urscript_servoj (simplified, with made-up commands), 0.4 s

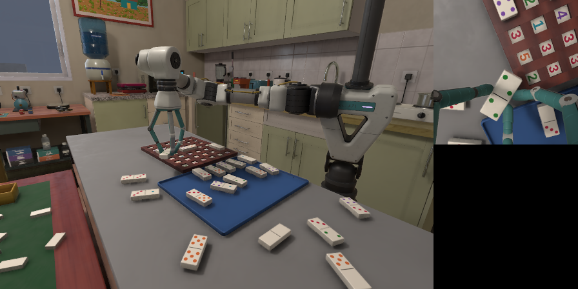R joints 101 79 -67 86 -92 110 74, 527 -503 77, 1 0 -100, -39 92 0, 26, tips 0 -27 199, 11 11 197, -11 11 197. Torso joints 179. Base. Camera 1035 11 330, -80 -52 -30, -55 84 2
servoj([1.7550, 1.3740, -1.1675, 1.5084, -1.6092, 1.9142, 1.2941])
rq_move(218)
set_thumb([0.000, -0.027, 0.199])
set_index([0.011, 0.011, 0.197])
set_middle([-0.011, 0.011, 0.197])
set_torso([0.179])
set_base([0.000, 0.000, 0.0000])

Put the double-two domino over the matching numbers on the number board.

servoj([1.7122, 1.6559, -1.1472, 1.6069, -1.5556, 1.9001, 0.7604])
rq_move(240)
set_thumb([0.000, -0.012, 0.196])
set_index([0.005, -0.001, 0.193])
set_middle([-0.005, 0.001, 0.194])
